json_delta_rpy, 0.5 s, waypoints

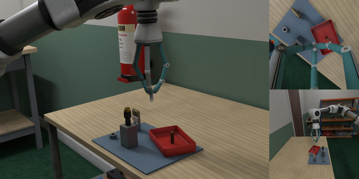R 525 -359 178, 1 0 -100, 8 -100 0, 6, tips 0 -9 199, 9 6 199, -8 5 199. Base. Camera -216 -1017 476, 68 67 -28, 69 -72 -5

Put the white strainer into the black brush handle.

{"arm": {"position": {"x": -64.0, "y": 41.2, "z": 12.0}, "rotation": {"roll": 0.3, "pitch": 0.5, "yaw": 0.1}, "grip": 0.00, "thumb": {"thumb_x": 0.0, "thumb_y": 6.5, "thumb_z": -2.4}, "index": {"index_x": -8.4, "index_y": -5.0, "index_z": -3.6}, "middle": {"middle_x": 8.9, "middle_y": -5.1, "middle_z": -3.7}}, "base": {"forward": -0.1, "left": 0.5, "turn_left": 0.0}}
